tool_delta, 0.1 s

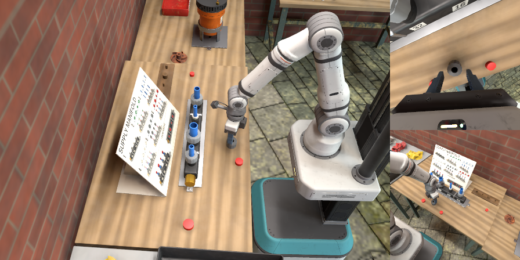R 162 1212 947, 0 100 0, 36 0 93, 55. Base. Camera 1276, 1 78 63, 100 -1 0

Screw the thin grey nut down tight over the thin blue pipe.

R499499522500500500500 B500500500
